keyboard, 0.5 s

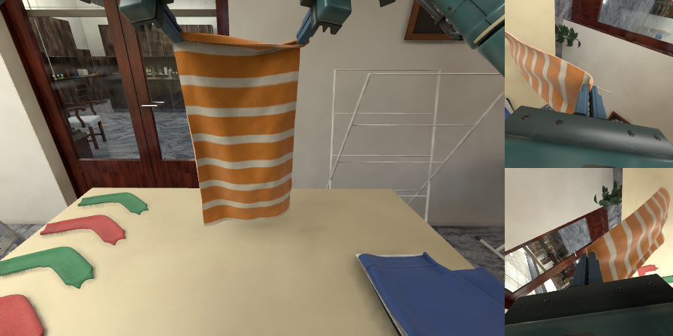R 106 -45 541, -23 57 79, 0 81 -59, 3. L -157 -49 535, 22 56 80, 0 -82 58, 4. Base. Head 0 26. Camera 671, 0 44 90, 100 0 0

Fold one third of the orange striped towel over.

R> f1 w4 x1 L> f1 w3 x3
